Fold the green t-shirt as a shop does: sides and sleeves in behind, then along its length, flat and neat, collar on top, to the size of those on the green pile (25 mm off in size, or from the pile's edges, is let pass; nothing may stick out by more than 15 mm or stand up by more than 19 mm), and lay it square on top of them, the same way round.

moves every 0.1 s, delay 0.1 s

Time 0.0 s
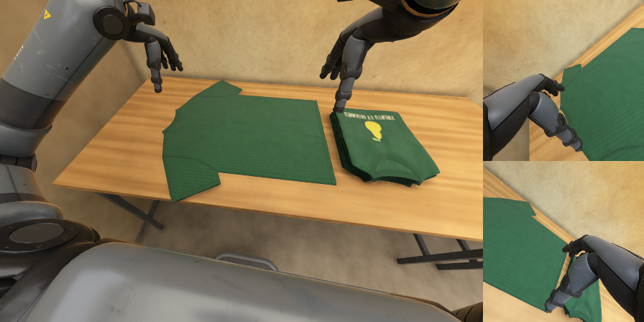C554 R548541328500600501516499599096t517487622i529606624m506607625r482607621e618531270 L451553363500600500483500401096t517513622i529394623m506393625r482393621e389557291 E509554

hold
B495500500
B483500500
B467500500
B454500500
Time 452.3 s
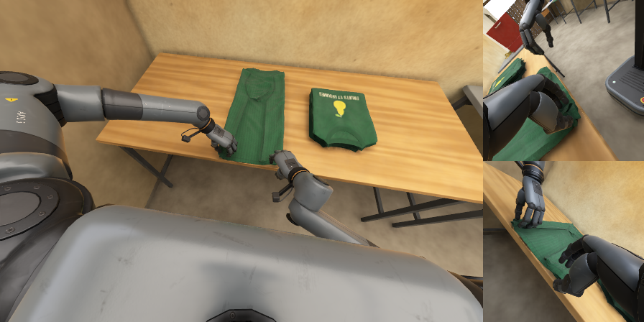C562 R535637318494597525479474594035t516521623i526572625m506573625r485573621e607598219 L483649342500600501404499529026t517474623i525432625m506432625r486432621e403551308 E509562

Lt500498500i500503500m500503500r500502500
Lt500496500i499506500m500505500r500504500
Lm500505500r500504500
Lt500497501i499506500m500505500r500505500
Lt500497501i499506500m500505500r500504500
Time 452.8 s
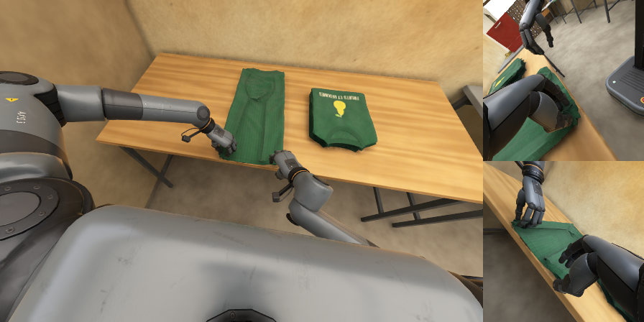C562 R535637318494597525479474594035t516521623i526572625m506573625r485573621e607598219 L483649342500600501404499529017t517471623i525438625m506437625r486436621e403551308 E509562

Lt500496500i499506500m500505500r500505500
Lt500494500i499506500m500505500r500505500
Lt500494500i499507500m500505500r500505500
Lt500495500i499507499m500505500r500505500
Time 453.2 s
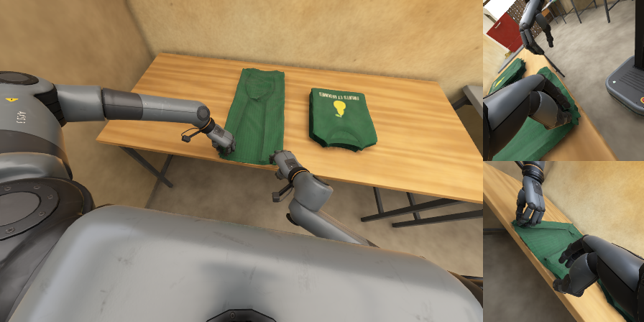C562 R535637318494597525479474594035t516521623i526572625m506573625r485573621e607598219 L483649342500600501404499529006t517466624i524445625m506443625r486442621e403551308 E509562

Lt500494500i499507499m500506500r500505500
Lt500493500m500506500r500505500
Lt500492499m500506499r500505500
Lt501487496i499507497m500504498r500505500
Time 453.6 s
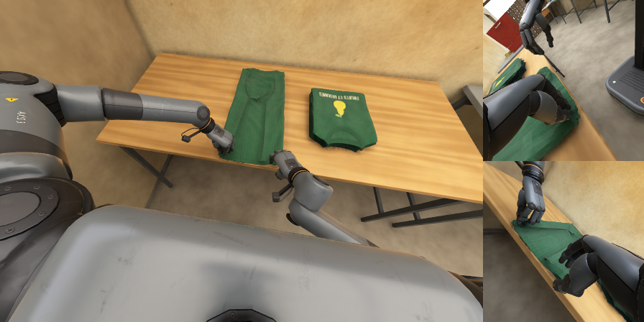C562 R535637318494597525479474594035t516521623i526572625m506573625r485573621e607598219 L483649342500600501404499529000t516464625i524449625m506448626r487448621e403551308 E509562

Lt504471488i499516493m500509495
Lt506458478i498523488m500513493
Lt507455475i498524487m500514492
hold
hold
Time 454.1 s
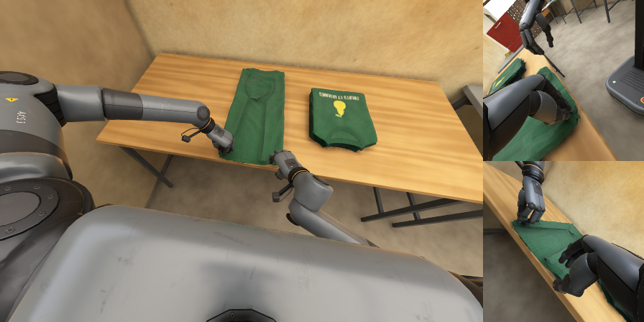C562 R535637318494597525479474594035t516521623i526572625m506573625r485573621e607598219 L483649342500600501404499529000t514461624i524453624m506448625r487452621e403551308 E509562

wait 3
L500499500
hold
L500498500
L500498500
L500498500
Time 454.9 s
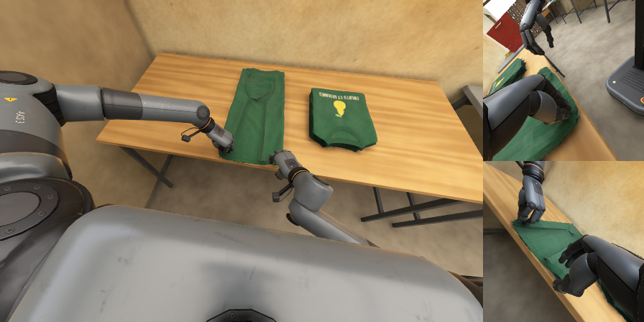C562 R535637318494597525479474594035t516521623i526572625m506573625r485573621e607598219 L483649342500600501404499529000t514460624i523453624m506448626r487452621e402550308 E509562

hold
hold
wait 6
L501495500500501500500
L501491499500501501500
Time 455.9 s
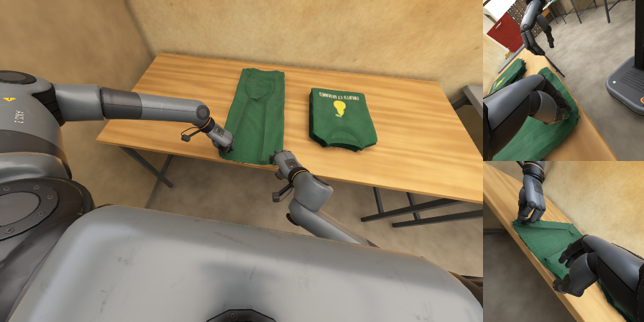C562 R535637318494597525479474594035t516521623i526572625m506573625r485573621e607598219 L483648342500600501404499530000t514460624i523453624m506448626r487452621e402550308 E509562

L502490499500501502500
L503491498500502502500
L503492499
L503493499500501501500
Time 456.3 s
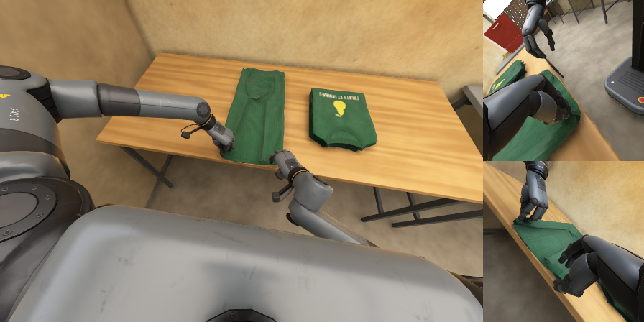C562 R535637318494597526479474594035t516521623i526572625m506573625r485573621e607598219 L484644342497600501405497532000t514460624i523453624m506448626r487452621e402548309 E509562

L504494498500501501500
L505496498500501502500
L505497498501502502500
L506498497501502502500
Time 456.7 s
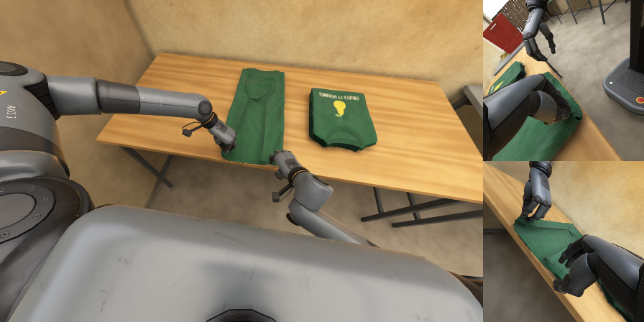C562 R535637318495597525479474594035t516521623i526572625m506573625r485573621e607598219 L485642341495600501406495533000t514460624i523453624m506448626r487452621e403547309 E509562

L506499496501502503500
L507499496501502503500
L508499496501501502500
L508499496501501502500e508494506
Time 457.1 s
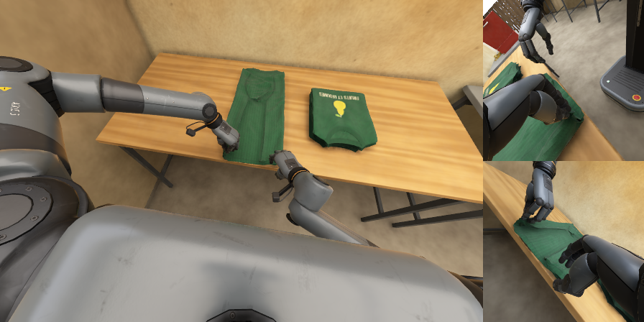C562 R535637318495597525479474594035t516521623i526572625m506573625r485573621e607598219 L488641340492600503407491536000t514460624i523453624m506448626r487452621e405546311 E509562

L509499495501502503500e508495506
L509499495501502503500e507498505
L506500497
L502500499
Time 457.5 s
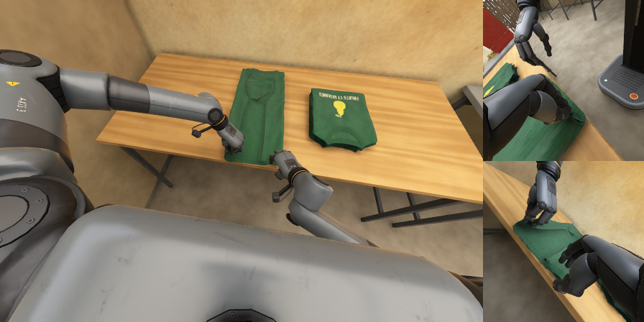C562 R535637318495597525479474594035t516521623i526572625m506573625r485573621e607598219 L491641338488599504408487538000t514460624i523453624m506447626r487452621e408545313 E509562

hold
hold
hold
L501503499502501502500
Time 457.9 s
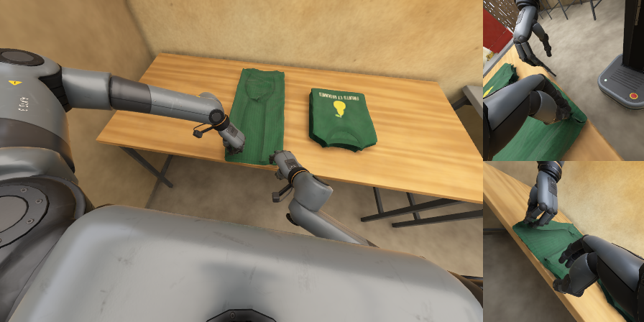C562 R535637318494597525479474594035t516521623i526572625m506573625r485573621e607598219 L492641337488599505408487538000t514460624i523453624m506447626r487452621e409545314 E509562

L502506498503501505500
L502506497503501506500
L501506498503502506500
L501506498503502506500
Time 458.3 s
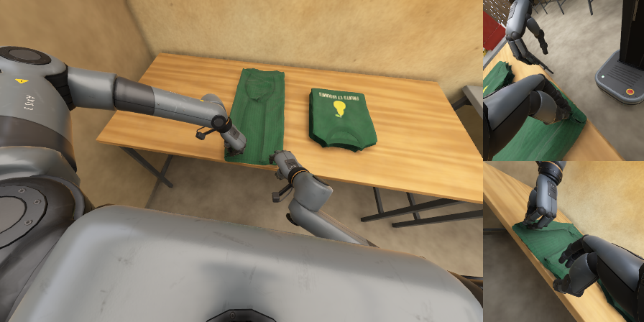C562 R535637318494597525479474594035t516521623i526572625m506573625r485573621e607598219 L492643337482598508410480539000t514460624i523453624m506447626r487452621e411545315 E509562

L502506498503501506500
L502506498502501505500
L501506498502502504500
L501506498502502504500
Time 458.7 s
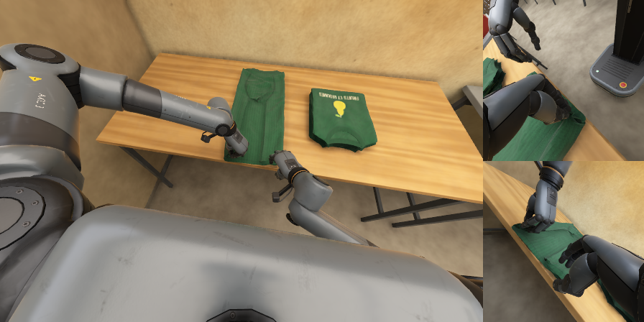C562 R535637318495597525479474594035t516521623i526572625m506573625r485573621e607598219 L493646336474596512413471540000t514460624i523453624m506447626r487452621e415545317 E509562

L501506499502501504500
L501506499502501504500
L501505498502502504500
L501503499
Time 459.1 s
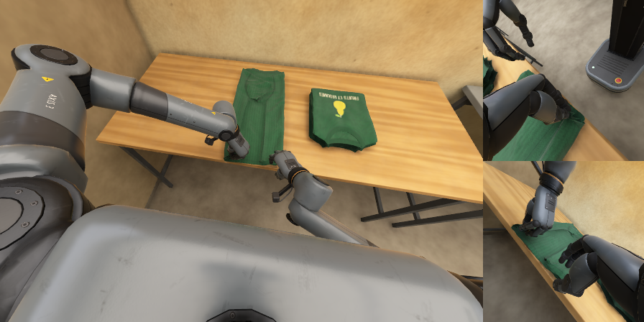C562 R535637318495597525479474594035t516521623i526572625m506573625r485573621e607598219 L493649336468594516416465541000t514460624i523453624m506447626r487452621e418546319 E509562

hold
hold
hold
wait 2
L497500500
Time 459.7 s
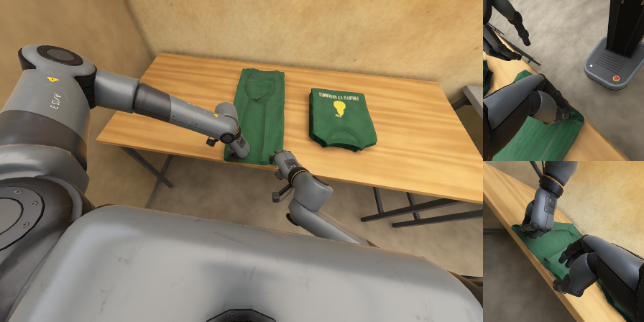C562 R535637318494597525479474594035t516521623i526572625m506573625r485573621e607598219 L493650336467593517417463542000t514459624i523453624m506447626r487452621e419546319 E509562

L494500501
L493500501500499500500
L494500500
L496500500
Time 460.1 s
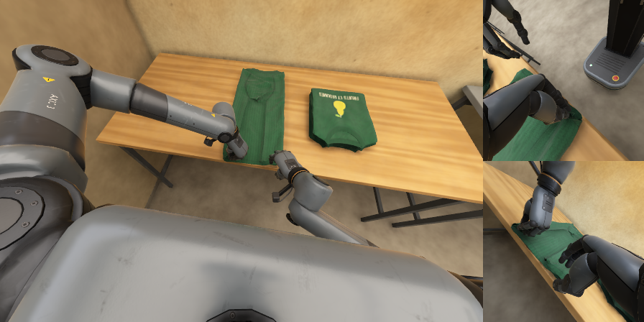C562 R535637318494597525479474594035t516521623i526572625m506573625r485573621e607598219 L491650336467593517417463541000t514459624i523453624m506447626r487452621e418546319 E509562

hold
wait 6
Lt508463480i498519490m500513493r500498500
Lt505483492i500503498m500501497r499491501
L501500501t503508499i501484501m500487500r498479502
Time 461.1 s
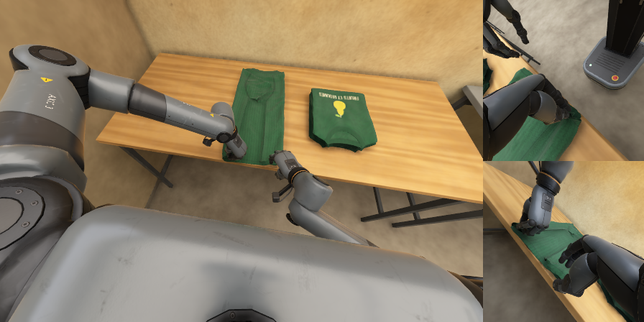C562 R535637318494597525479474594035t516521623i526572625m506573625r485573621e607598219 L490650336467593517417463541000t514459624i523453624m506447626r487451621e417546318 E509562

Lt503518500i502478501m500485499r499485500
L501500500t504521501i502478500m500485499
L501500499t501513501i501488500m500493500r499494499
L502500499500501500500t500504500i500497500m500498500
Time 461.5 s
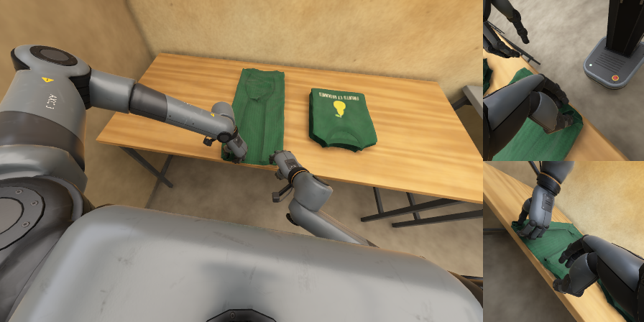C562 R535637318494597525479474594035t516521623i526572625m506573625r485573621e607598219 L490650336467593517417463541029t517476623i526431624m506430624r486434621e417546318 E509562

Lt500499500
L502499499499500500500
L502499498t500499500
L503499497499500499500
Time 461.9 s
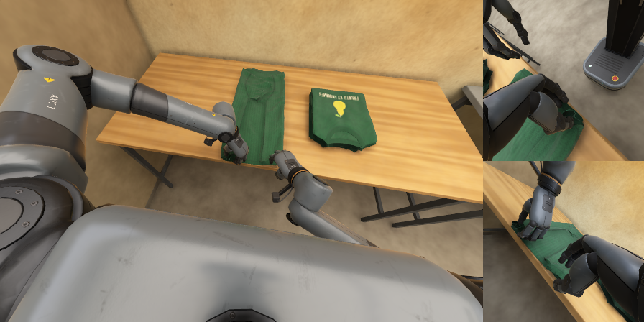C562 R535637318494597525479474594035t516521623i526572625m506573625r485573621e607598219 L491649336467593516417463542030t517477624i526430625m506430625r485430621e418546319 E509562

L503499496499500498500
L502498495
L502498495500500498500e500497500
L501497495499499497500
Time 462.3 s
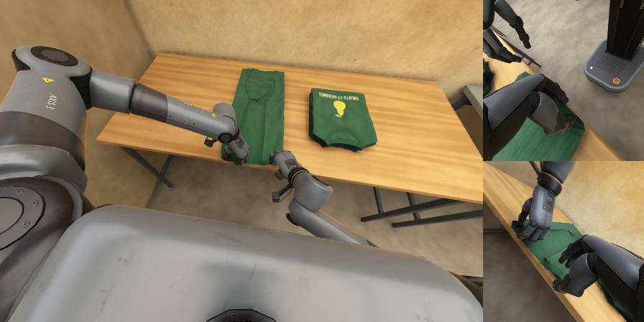C562 R535637318494597525479474594035t516521623i526572625m506573625r485573621e607598219 L492649334469594515416465542030t517477623i526430625m506430625r485430621e417546318 E509562

L501496495498499497500
L501495494498499496500
L500494495498498496500
L499493495498498496500
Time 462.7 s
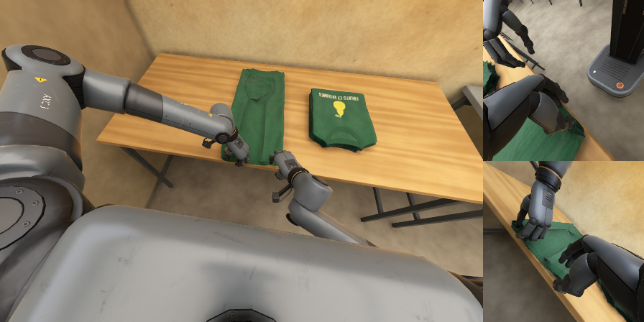C562 R535638318494597525479474594035t516521623i526572625m506573625r485573621e607598219 L493647332474596513414471541030t517477623i526430625m506430625r485430621e415545317 E509562

L499492495498498495500
L497490498498494494500
L494488499498489494500
L490486500498487493500
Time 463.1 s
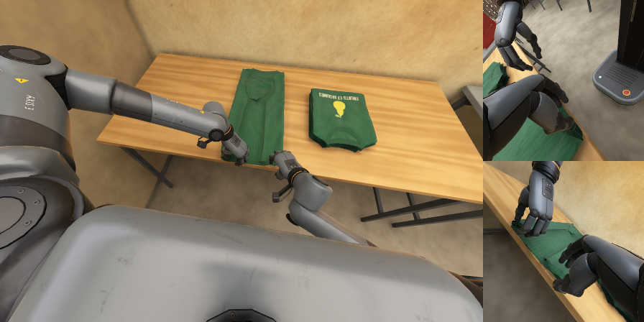C562 R535638318494597525479474594035t516521623i526572625m506573625r485573621e607598219 L492643330481598508409479535030t517477623i526430625m506430625r485430621e410544315 E509562

L488485501498487492500
L487486501498487493500
L487489501498488493500
L488492501499487493500
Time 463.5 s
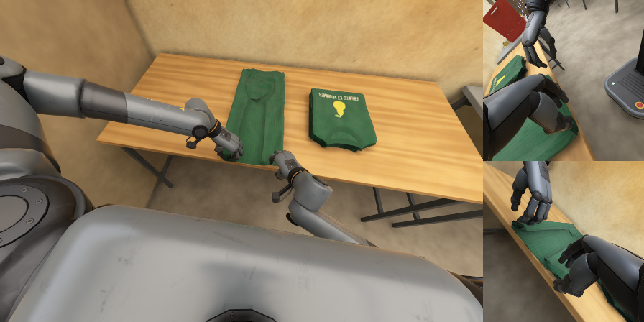C562 R535638318494597525479474594035t516521623i526572625m506573625r485573621e607598219 L488637330490600502402490517030t517477623i526430625m506430625r485430621e400541307 E509562

L488495501500486493500
L487496501500486493500
L487497501500486493500
L487498501501486494500
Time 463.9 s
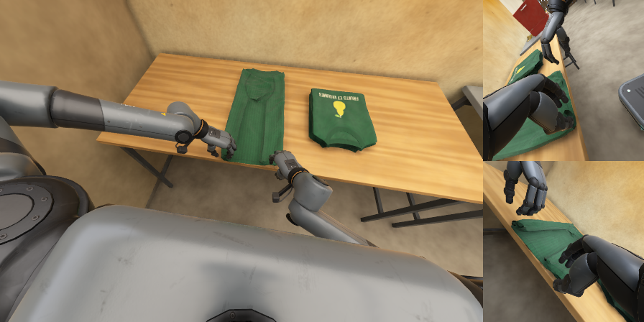C562 R535638318494597525479474594035t516521623i526572625m506573625r485573621e607598219 L483635331501600501400501496030t517477623i526430625m506430625r485430621e392539298 E509562

L487498501501486494500
L487499501501486493500
L488499500501487493500
L493499500500492496500
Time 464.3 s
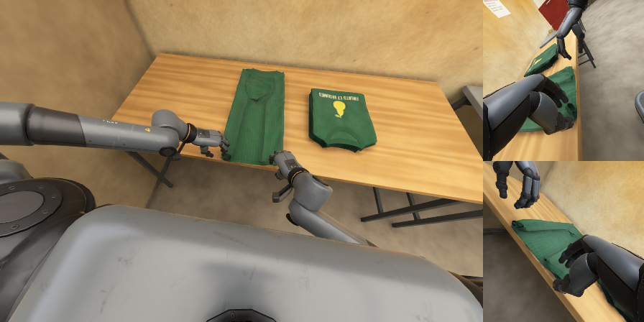C562 R535638318494597525479474594035t516521623i526572625m506573625r485573621e607598219 L477634331511599503404511475030t517477623i526430625m506430625r485430621e386539289 E509562

L497500500
R501500500
hold
hold
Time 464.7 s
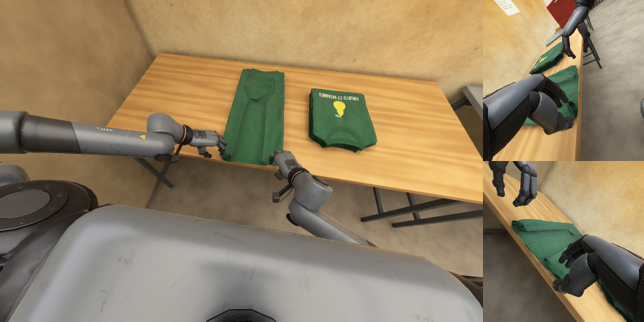C562 R535638318494597525479474594035t516521623i526572625m506573625r485573621e607598219 L476634331513599503406513470030t517477623i526430625m506430625r485430621e384540285 E509562

hold
R500500501501502500500t500495500i501505500m500505500r500505500 L502501501502494498500t500506500i501494500m500494500r499494500
R500500503503504500500t500490500i501511500m500511500r499511500 L504501502503488497500t500512500i501489500m500489500r499489500
R499500503504505501500t500485500i501515500m500515500r499515500 L503501500502485497500t500516500i501484500m500484500r499487500
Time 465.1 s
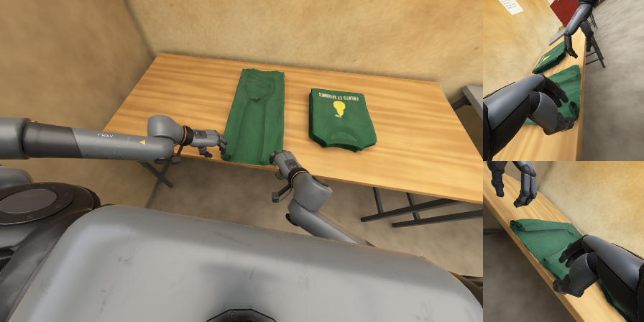C562 R535638318495596527481473594040t516518623i526575625m506575625r485575621e606598219 L477634332514599506408515465037t517479624i526427625m506427625r485426621e383542284 E509562

R498500502504505501500t500485500i501515500m500515500r499515500 L503501501503485496500t500517500i502483500m500483500r499484500
R499500503504506500500 L504502502503484496500i501489500r499488500e495534477
R500500503504506500500 L504502502503484496500e497534476
R500500503504505501500 L504502501504484496500e500536475
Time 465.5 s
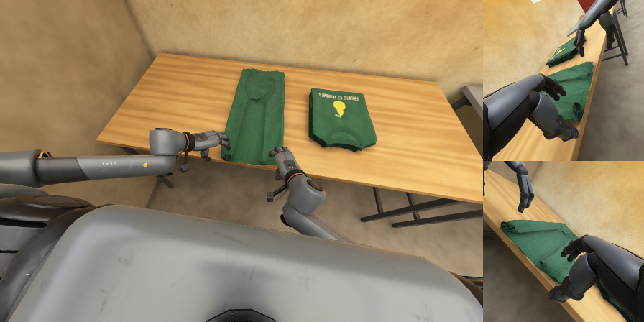C562 R535637320497594533489467594073t516502624i528592625m506592625r483592621e601602216 L479634333517598513420522445073t517497624i528409625m506408625r483409621e380556274 E509562

R499500503504505501500 L503503500504484496500e503537473
R499500502504506500500 L503503500503484496500
R499500502504506500500 L503502500503484496500
R500502502505505500500 L504503499505486497500
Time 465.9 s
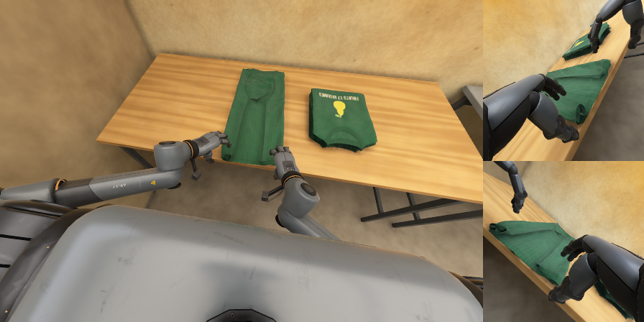C562 R535637321499592539497461592074t516501623i528592625m506593625r483592621e596605213 L480635334519596522437529428075t517499624i528408625m506407625r483408621e381572263 E509562

R500503502506504500500 L504505498507489497500
R500504502507504500500 L503507498508490497500
R500506501507504499500 L503509498508490497500
R500508501506503499500 L504511498508490497500
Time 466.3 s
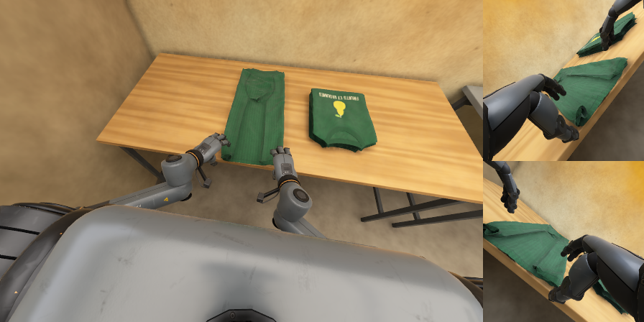C562 R535639322502588547503453588074t516501623i528592625m506593625r483593621e591607210 L481637334519592535452540422075t517499624i528408625m506407625r483408621e387587249 E509562

R499510501506503500500 L504512498508490497500
R500511501507504500500 L503512498508490496500
R499511501507504499500 L503513498508490496500e538522462
R499511501506504499500 L503513498508489497500e539518466
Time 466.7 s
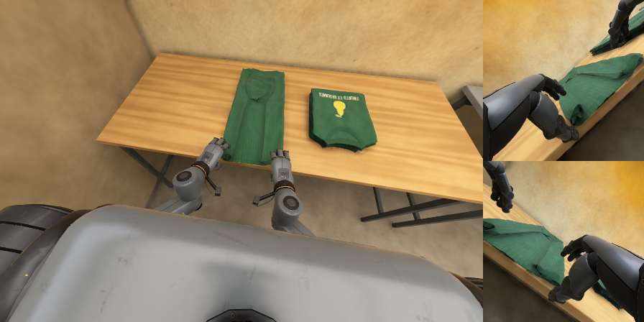C562 R535643323506583556507444583074t516501623i528592625m506593625r483593621e587608208 L482642334517586549468552421075t517499624i528408625m506407625r483408621e401600232 E509562

R499511501506503500500 L503512498508489497500
R500510502506503500500 L502512498508490497500
R500509502506504500500 L502511499507491497500
R499508502506503499500 L502509500507494498500
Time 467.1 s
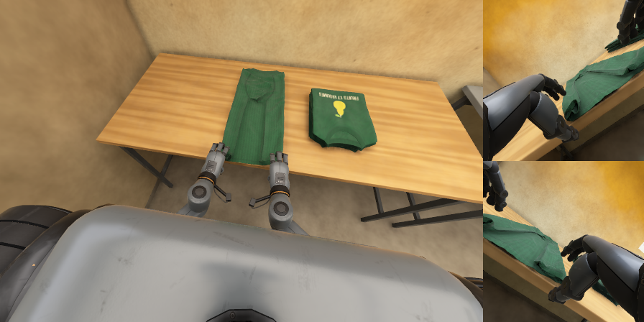C562 R534647324510577563511436576074t516501623i528592625m506593625r483593621e585609209 L483647333512578561483562423075t517499624i528408625m506407625r483408621e415606220 E509562

R499508502505500499500 L502508501507498499500
R500507502505500499500 L501507502506500499500
R501506502505500499500 L501507502505500499500
R500506502505500500500 L502506502505500499500
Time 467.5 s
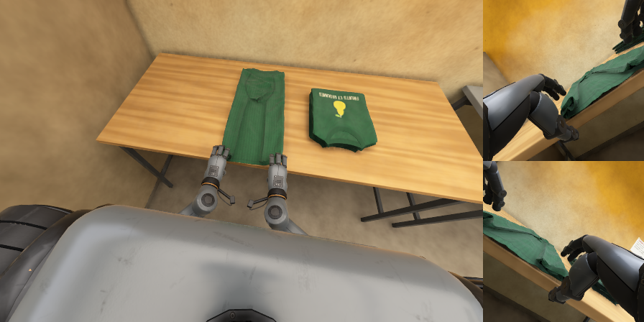C562 R534650325512571569512430570074t516501623i528592625m506593625r483593621e585610211 L484650334511572569488570429075t517499624i528408625m506407625r483408621e414607224 E509562

R501507501505500500500 L501506502506500499500
R501506502505500499500 L500506503506500499500
R500506503504500499500 L501505503505500499500
R500504502503500499500 L501503502503500500500
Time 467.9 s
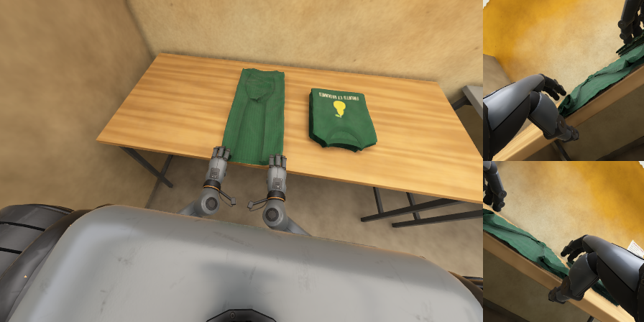C562 R535652326512566574511425565074t516501623i528592625m506593625r483593621e586611214 L484652335512565575489576436075t517499624i528408625m506407625r483408621e413608230 E509562

L500501501
hold
hold
L503502502501501499500
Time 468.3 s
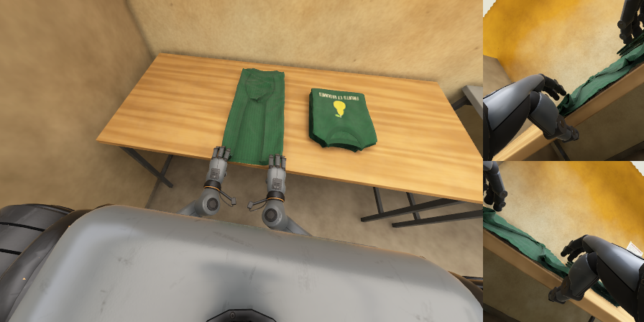C562 R535653326513564576510423563074t516501623i528592625m506593625r483593621e586611216 L484653336512564576489577437075t517499624i528408625m506407625r483408621e412608231 E509562

L507504503502501499500
L507505503502500499500
L505506503502500499500
L504507501
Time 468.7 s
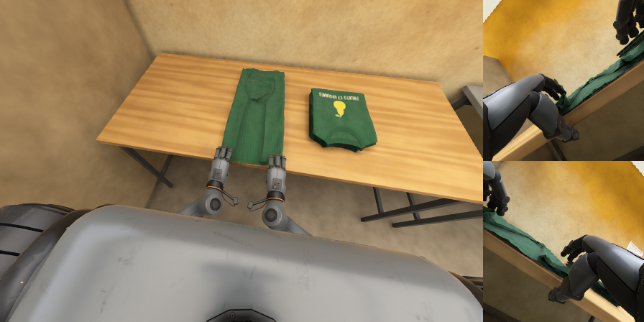C562 R535653326513564576510423563074t516501623i528592625m506593625r483593621e586611215 L487655337513562577490579439075t517499624i528408625m506407625r483408621e414609234 E509562

L502508500501500500500
L501509500502500500500
L501509500
L501507501501500500500
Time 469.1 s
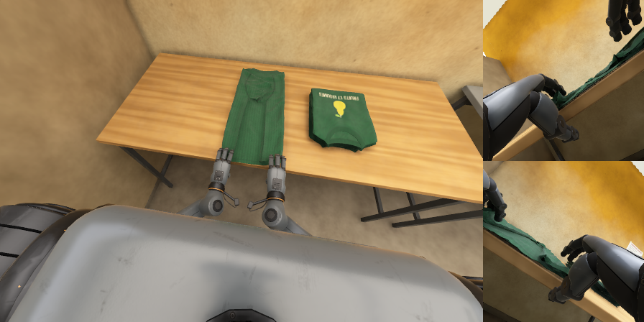C562 R535653326513564576510423563074t516501623i528592625m506593625r483593621e586611216 L488659337514560579490580441075t517499624i528408625m506407625r483408621e415610237 E509562

L501505500501500500500
L501504498501500500500
L501502497
L501501495
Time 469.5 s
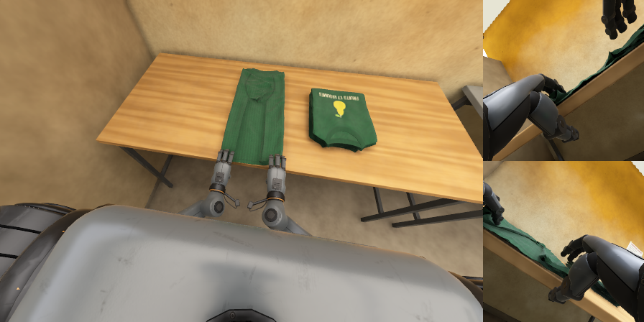C562 R535653326513564576510423563074t516501623i528592625m506593625r483593621e586611216 L488661337514558580490581442075t517499624i528408625m506407625r483408621e416611238 E509562

L502500494
L502500493
L502500492
L501500491e502499492
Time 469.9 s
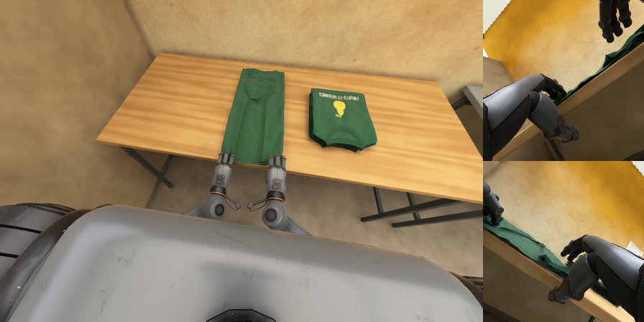C562 R535653326513564576510423563074t516501623i528592625m506593625r483593621e586611216 L489661334514559580490581442075t517499624i528408625m506407625r483408621e416611237 E509562

L501500492
L501500493
L502501493
L501501492
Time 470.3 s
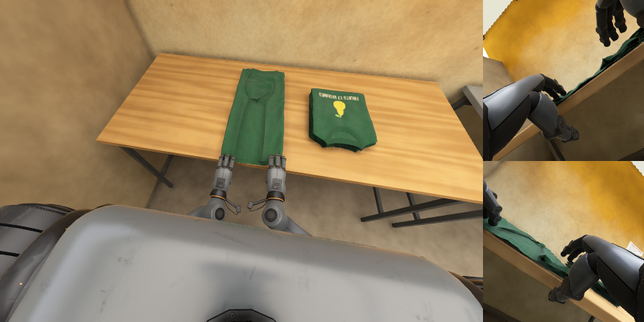C562 R535653326513564576510423563074t516501623i528592625m506593625r483593621e586611216 L489661331514559580490581442075t517499624i528408625m506407625r483407621e416611234 E509562

L501500492
L501500493
L501501493
L501501493
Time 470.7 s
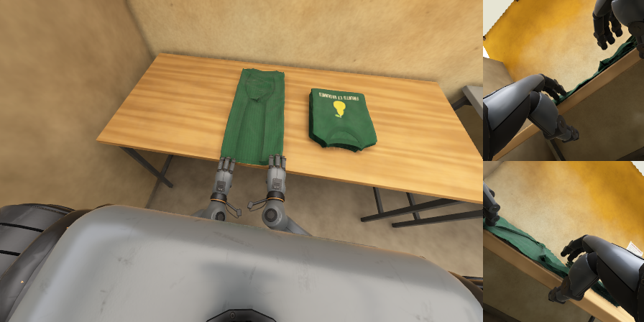C562 R535653326513564576510423563074t516501623i528592625m506593625r483593621e586611216 L490661328514559580490581442075t517499624i528408625m506407625r483407621e416610233 E509562

L500500494
L499497496499500500500
L499495496
L498491497499500500500
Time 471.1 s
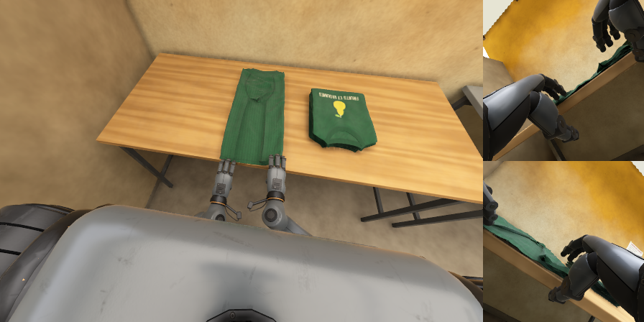C562 R535653326513564576510423563074t516501623i528592625m506593625r483593621e586611216 L490660325514559579490581441075t517499624i528408625m506407625r483407621e415609231 E509562

L498489497498500500500
L498489498
L498490499499500500500
L497492501499500501500
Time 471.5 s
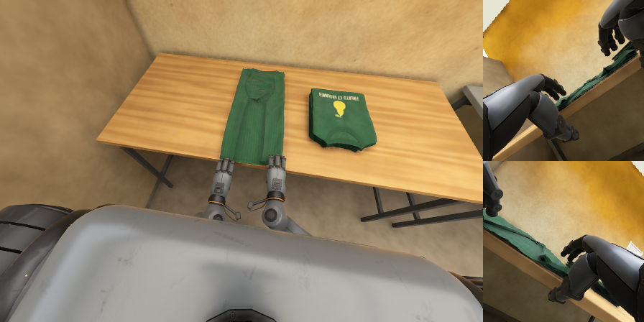C562 R535653326513564576510423563074t516501623i528592625m506593625r483593621e586611216 L489656324514561578490579440075t517499624i528408625m506407625r483407621e413608228 E509562

L496493504499500501500
L495494508499500500500
L494495511498500500500
L492495513
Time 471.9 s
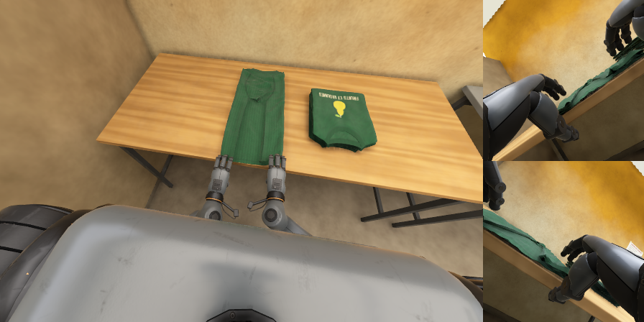C562 R535653326513564576510423563074t516501623i528592625m506593625r483593621e586611216 L487653326513563577489578438075t517499624i528408625m506407625r483407621e412606227 E509562

L492496513499500500500
L495498509
hold
hold
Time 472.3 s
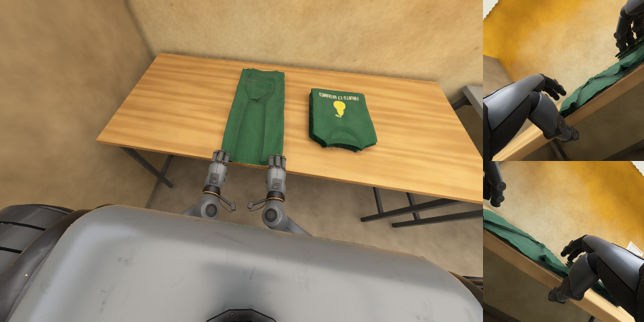C562 R535653326513564576510423563074t516501623i528592625m506593625r483593621e586611216 L485652331513564576489577437075t517499624i528408625m506407625r483407621e411606229 E509562

hold
L500500500
Rt501497500i500503500m500503500r500503500 Lt500503500i500497500m500498500r500497500
R500501500501500500500t501495500i500505500m500505500r500505500 L499501502t500505500i500495500m500496500r500495500
R500503500502500500500t500496500m500504500 L499503503502500500500t500504500
R499504500503500500500t500498500r500502500 L499505504503499500500
R499504501503500500500 L499505504503499500500
